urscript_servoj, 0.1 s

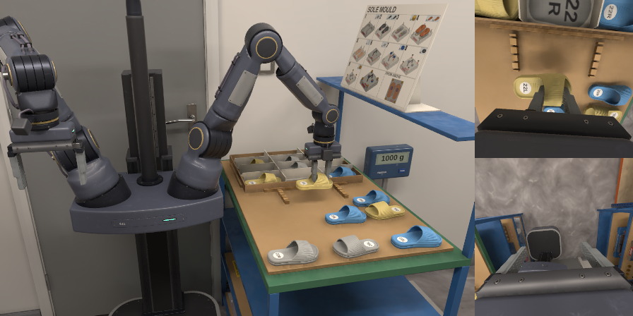R joints -11 12 9 94 -21 82 25, 411 -170 306, 0 0 -100, 0 -100 0, 110. L joints 31 13 -61 109 16 45 81, 90 570 110, 0 0 -100, -1 100 0, 34. Torso joints 527. Base. Camera 1205 80 642, -92 17 -36, 18 98 0
servoj([-0.2005, 0.2146, 0.1616, 1.6375, -0.3647, 1.4320, 0.4378]) # right
rq_move(0) # right
servoj([0.5452, 0.2252, -1.0712, 1.9087, 0.2847, 0.7847, 1.4125]) # left
rq_move(176) # left
set_torso([0.527])
set_base([0.000, 0.000, 0.0000])

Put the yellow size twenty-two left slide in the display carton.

servoj([-0.1999, 0.2151, 0.1614, 1.6366, -0.3642, 1.4318, 0.4369]) # right
servoj([0.5740, 0.1166, -1.1320, 1.9967, 0.2110, 0.7573, 1.3374]) # left
rq_move(181) # left
